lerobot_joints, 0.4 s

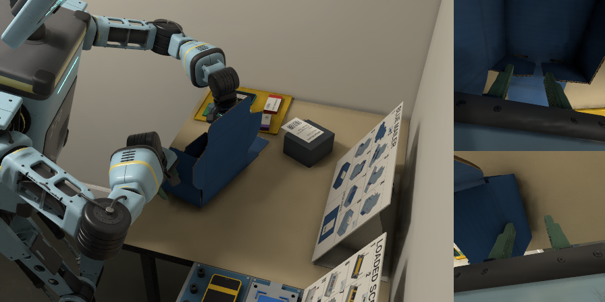R joints 91 34 -96 124 -123 68 -54, 380 -44 82, 19 30 -93, -49 -80 -36, 50. L joints 86 36 -77 91 69 -84 -74, 530 179 78, 9 -5 -99, -78 62 -10, 52. Torso joints 464. Base. Camera 625 -1144 1131, -6 77 -64, 100 7 0
{"right_j1.pos": 91.5, "right_j2.pos": 33.9, "right_j3.pos": -95.6, "right_j4.pos": 123.7, "right_j5.pos": -123.1, "right_j6.pos": 68.3, "right_j7.pos": -54.3, "right_grip.pos": 45, "left_j1.pos": 86.1, "left_j2.pos": 35.5, "left_j3.pos": -76.9, "left_j4.pos": 91.5, "left_j5.pos": 69.2, "left_j6.pos": -84.5, "left_j7.pos": -74.3, "left_grip.pos": 47, "t1.pos": 463.5, "forward.pos": 0.0, "left.pos": 0.0, "turn_left.pos": 0.0}

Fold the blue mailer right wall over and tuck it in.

{"right_j1.pos": 86.7, "right_j2.pos": 35.0, "right_j3.pos": -93.4, "right_j4.pos": 123.2, "right_j5.pos": -134.6, "right_j6.pos": 58.1, "right_j7.pos": -52.5, "right_grip.pos": 47, "left_j1.pos": 85.0, "left_j2.pos": 35.0, "left_j3.pos": -77.4, "left_j4.pos": 89.4, "left_j5.pos": 69.5, "left_j6.pos": -83.6, "left_j7.pos": -75.6, "left_grip.pos": 48, "t1.pos": 462.7, "forward.pos": -0.1, "left.pos": -0.3, "turn_left.pos": 0.0}
